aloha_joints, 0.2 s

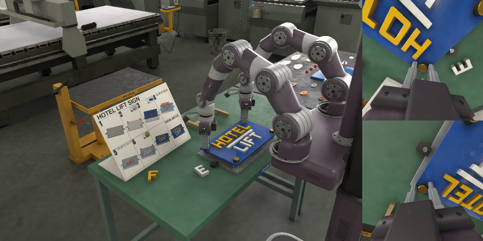R joints -5 31 33 88 0 28 145, 459 -153 57, 0 0 -100, -65 76 0, 30. L joints -6 35 25 93 0 28 -144, 460 147 60, -1 0 -100, -50 87 0, 29. Torso joints 724. Base. Camera -311 1088 871, 61 -62 -49, -73 -68 -4
[-0.105, 0.607, 0.436, 1.616, 0.000, 0.486, -2.512, 0.31, -0.091, 0.534, 0.583, 1.528, -0.006, 0.494, 2.533, 0.32, 0.724, 0.000, 0.000, 0.000]

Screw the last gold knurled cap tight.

[-0.105, 0.598, 0.440, 1.621, -0.003, 0.484, -2.036, 0.31, -0.093, 0.535, 0.581, 1.527, -0.007, 0.496, 2.060, 0.32, 0.724, 0.000, 0.000, 0.000]
